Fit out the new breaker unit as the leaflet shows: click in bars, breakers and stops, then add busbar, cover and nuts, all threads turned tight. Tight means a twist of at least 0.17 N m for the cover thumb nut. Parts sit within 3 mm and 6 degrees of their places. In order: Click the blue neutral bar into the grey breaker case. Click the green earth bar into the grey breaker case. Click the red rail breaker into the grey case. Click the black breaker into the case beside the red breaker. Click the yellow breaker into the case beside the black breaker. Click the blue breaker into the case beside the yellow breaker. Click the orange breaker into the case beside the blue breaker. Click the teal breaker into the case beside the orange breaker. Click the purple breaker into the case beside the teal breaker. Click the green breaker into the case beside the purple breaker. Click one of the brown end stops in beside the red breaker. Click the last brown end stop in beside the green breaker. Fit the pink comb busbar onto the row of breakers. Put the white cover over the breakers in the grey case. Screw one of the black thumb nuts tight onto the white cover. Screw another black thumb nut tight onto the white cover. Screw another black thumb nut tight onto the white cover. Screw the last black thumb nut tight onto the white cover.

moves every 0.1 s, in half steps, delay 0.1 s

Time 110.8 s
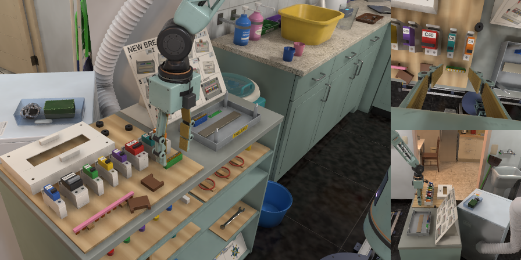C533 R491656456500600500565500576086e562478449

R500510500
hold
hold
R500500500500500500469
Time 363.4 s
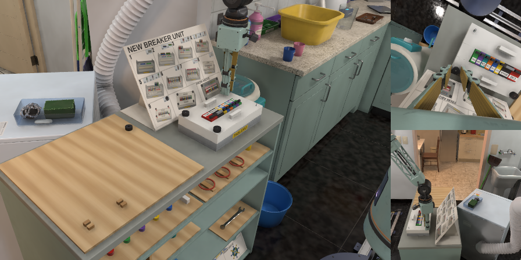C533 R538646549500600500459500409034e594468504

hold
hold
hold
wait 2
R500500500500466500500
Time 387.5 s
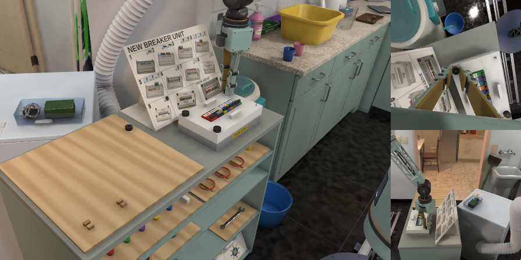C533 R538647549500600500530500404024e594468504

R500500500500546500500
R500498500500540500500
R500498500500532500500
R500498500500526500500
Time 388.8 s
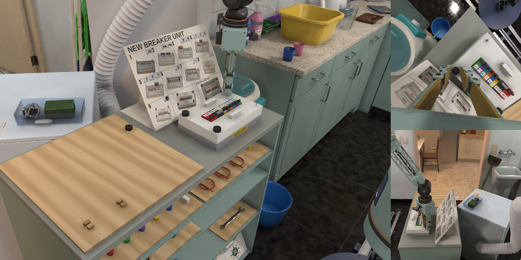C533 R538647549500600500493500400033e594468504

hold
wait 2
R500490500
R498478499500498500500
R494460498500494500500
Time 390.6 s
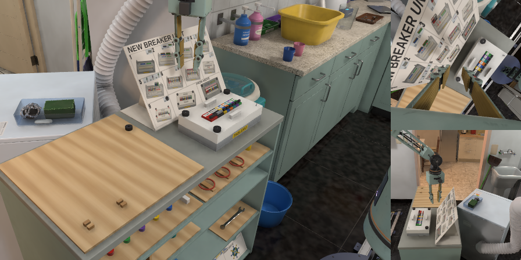C533 R495614524501600500599499487041e583466481

R405502450499410502500
R407504450499410502500
R410504449499410504500
R408502448499410504500
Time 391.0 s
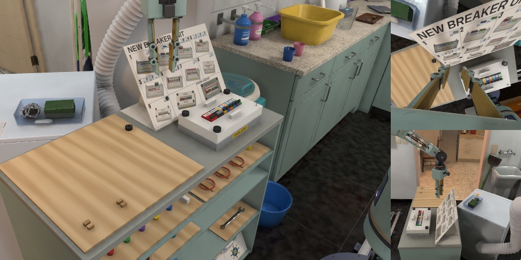C533 R475613513501600501585499553041e570475476

R409504451499414504500
R420506457499422504500
R432512463499434504500
R454526475499454504500
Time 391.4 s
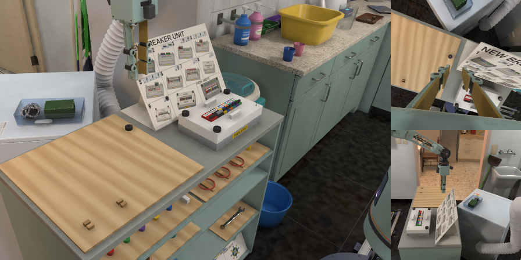C533 R456614503501600500537499593041e559486472

R472544484499474504500
R487562493499490504500
R498576499
R501584503
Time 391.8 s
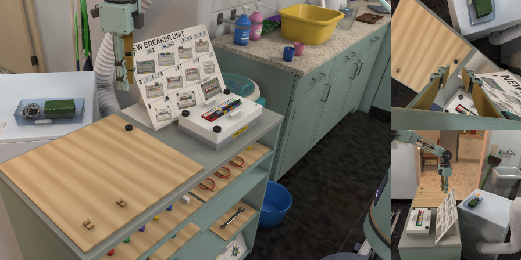C533 R451622500501600500519500598041e555491472

R501584503
R500584500501500503500
R500584500
R500574500
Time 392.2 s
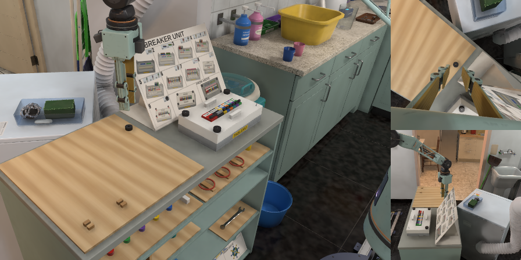C533 R451643500501600500519500598041e548500474

R502564501
R502544501
R500526500
R500510500
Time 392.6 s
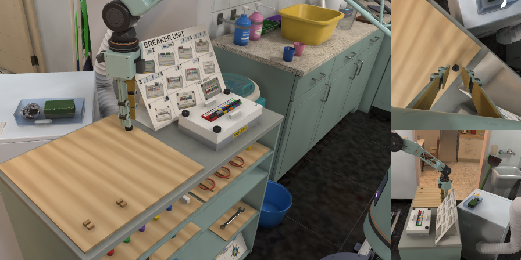C533 R451656500500600500519500598041e545505474

hold
hold
hold
R500506500
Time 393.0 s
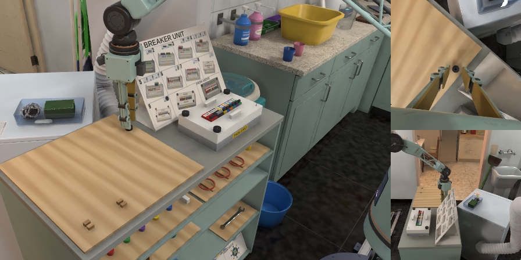C533 R451656500500600500519500598041e545505474

R500514500
R498520499
R498520499
R500512500
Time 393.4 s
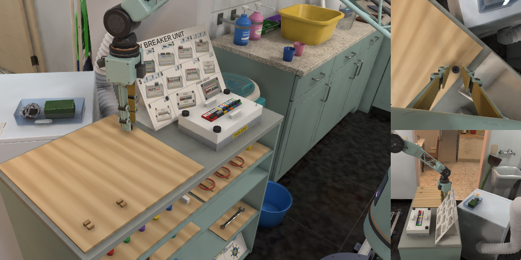C533 R451660500500600500519500598041e544507475

R500506500
hold
hold
R500500500500500500472
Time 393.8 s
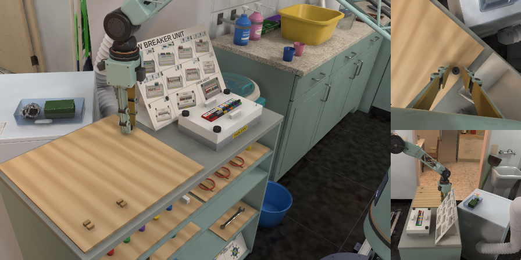C533 R451661500500600500519500598041e544508475

hold
hold
hold
hold
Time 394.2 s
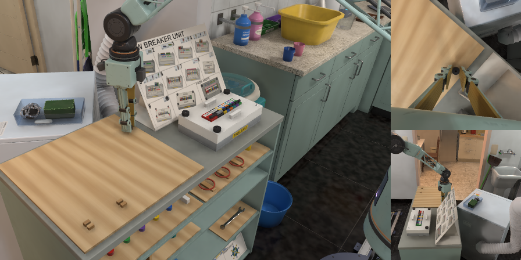C533 R451661500500600500519500598024e544508475

hold
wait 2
R500490500
R500480500
R502460501
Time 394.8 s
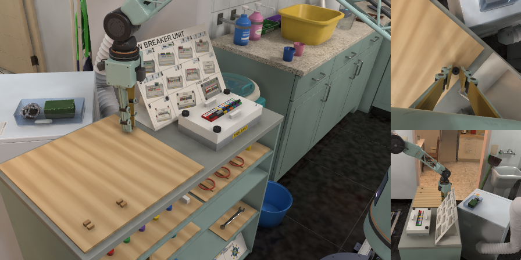C533 R451660500500600500519500598023e544506474

R500446500
R500430500
R500422500499500497500
R500418500
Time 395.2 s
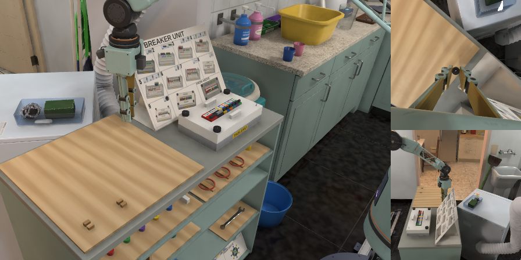C533 R451647500499600500519500598023e549499473

R500420500
R506432502499496497500
R516444503501490498500
R535462508501478498500
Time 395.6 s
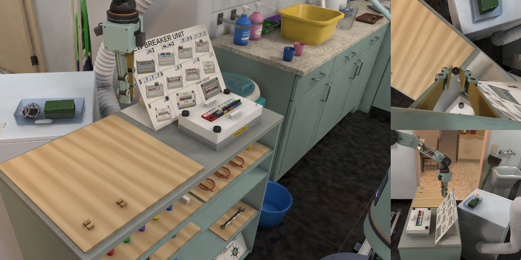C533 R452630500499600500517500599023e554491472

R559478512500464500500
R580492520498450499500
R596496523499442497500
R604498524499438496500
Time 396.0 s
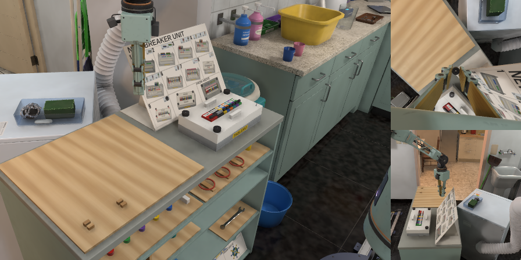C533 R466626504498600500486500599023e566479474

R607498523499436496500
R607498523499436496500
R606500525499436496500
R604500524501436496500
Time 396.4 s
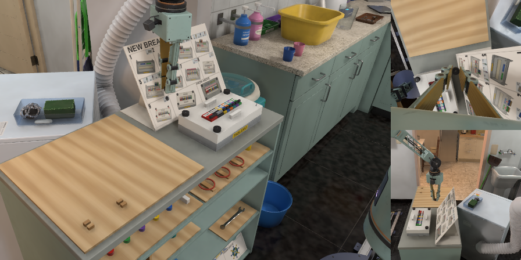C533 R489626509498600500440499580023e579467477

R606500525502436494500
R606498525502436494500
R603498526500434494500
R604500524499436496500
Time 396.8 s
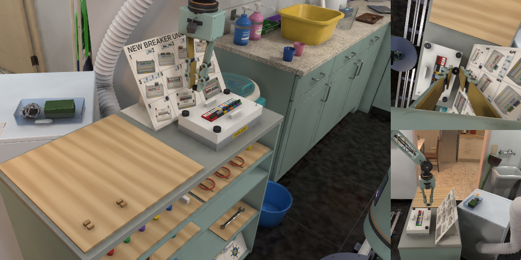C533 R512626514498600500409498542023e593459479

R604502524499436496500
R606504525501436496500
R605508526501436496500
R606524525501434496500
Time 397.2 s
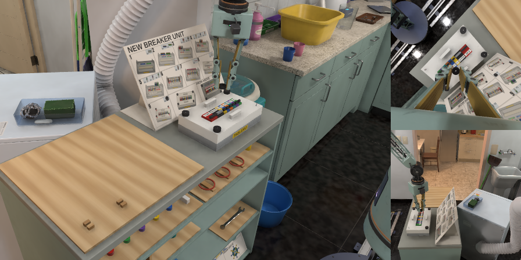C533 R536627520498600500400498493023e605452482

R602542523501436496500
R592554522502444494500
R580554520502452494500
R557542514501464496500
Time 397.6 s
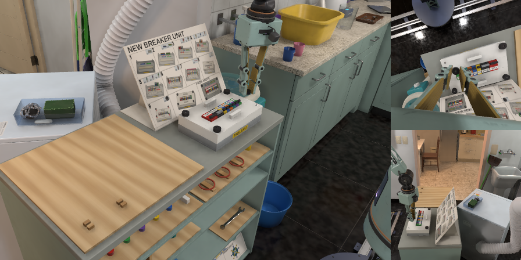C533 R557636525499600499414498449023e609452489

R533528508501478498500
R514512503
hold
R500500500501500498500
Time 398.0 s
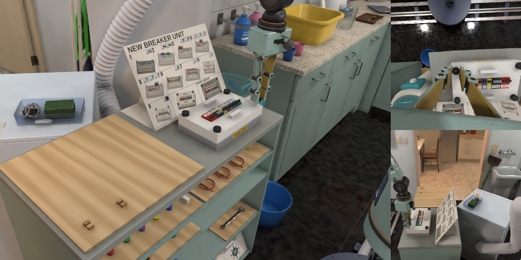C533 R564641526499600499422499438023e609453492

hold
hold
hold
R498504499
R498508499
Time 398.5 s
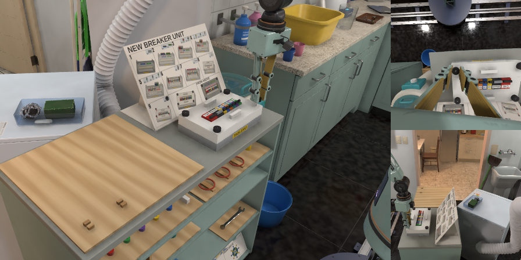C533 R564641526500600499422500438023e609454492

R500514500
R503516499
R501516498
R500512500
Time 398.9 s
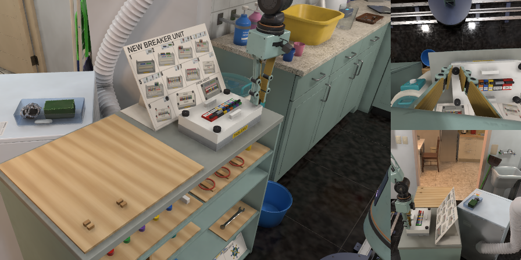C533 R564644526500600499422500438023e607455494

R500508500
R500504500
hold
hold
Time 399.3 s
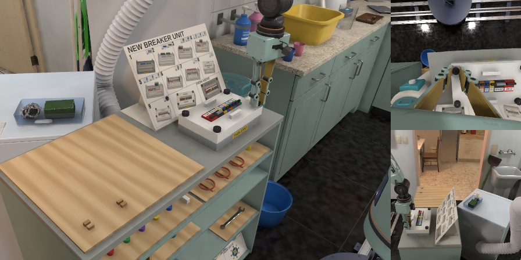C533 R564646526500600499422499438023e606456494

R499504502502534501500
R499502502502568501500
R499502502500580500500
R499502502500580500500
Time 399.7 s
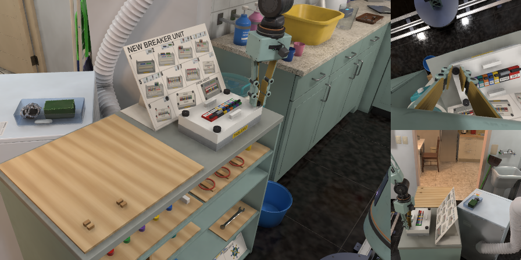C533 R564646526500600500404500474023e606456494

R499502502500580500500
R499502502500580500500
R499502502500580500500
R499502502500582500500
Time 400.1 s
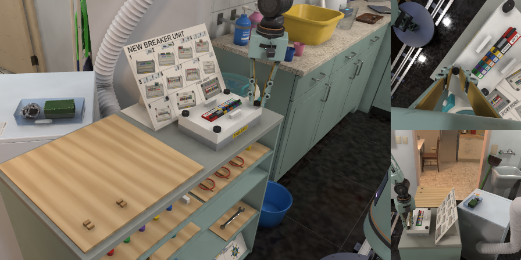C533 R563646526500600500406500534023e606456494

R501502503500580500500
R501502503500580500500
R501502503501580498500
R501502503501580498500
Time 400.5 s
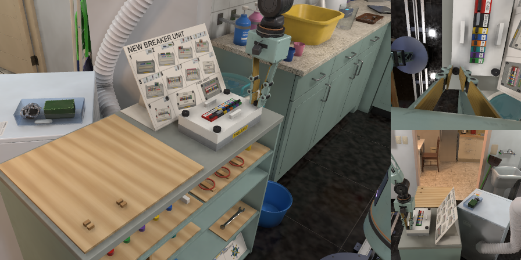C533 R563646526500600500442500582023e606456494

R502502501500580500500
R502502501500582500500
R502502501500582500500
R502502501500580500500
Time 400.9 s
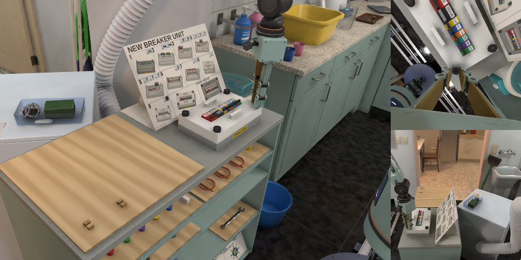C533 R563646526500600500500500600023e606456494

R502502501500580500500
R502502501500580500500
R502502501500580500500
R502502501500582500500
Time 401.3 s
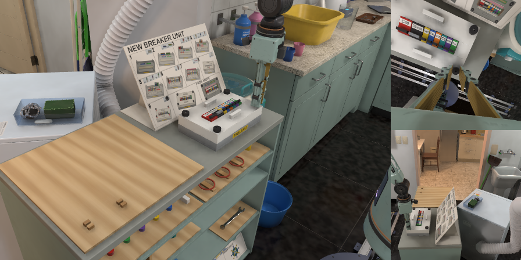C533 R563646526500600500557500582023e606456494

R502502501498582499500
R502502501498580499500
R500502500500580500500
R501502498502580501500
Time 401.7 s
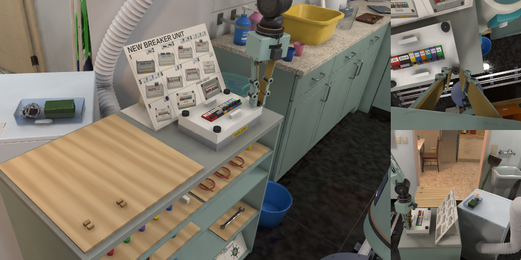C533 R563646526500600500594500534023e606456494

R500502500500580500500
R500502500497580501500
R500502500497580501500
R500502500500580500500
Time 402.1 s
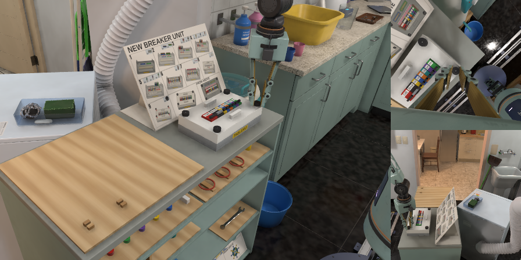C533 R564646526500600499598500480023e606456494

R500502500500580500500
R500502500500580500500
R500502500500580500500
R498502499500580500500
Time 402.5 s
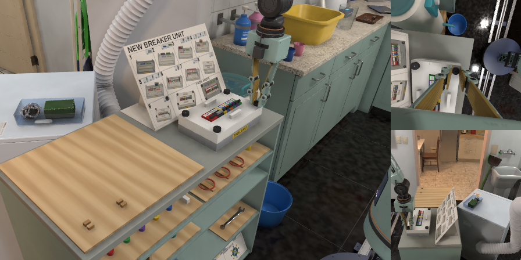C533 R564646526500600501563500422023e606456494

R498502499499578502500
R500502500499578502500
R500502500500580500500
R500502500500578500500
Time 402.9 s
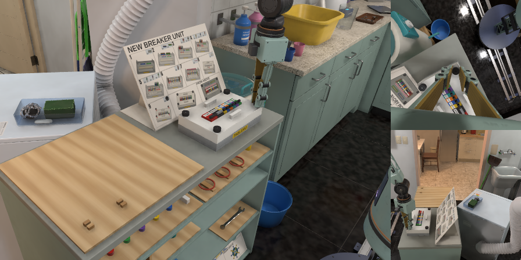C533 R564646526500600500507500400023e606456494

R498502499500570500500
R499502502499556502500
R499502502499540502500
R499502502500524500510
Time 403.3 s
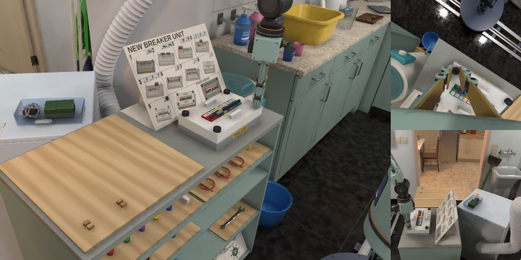C533 R564646526499600500465500406023e606456494

R497502501501510498509
R499502502500502500500
hold
hold
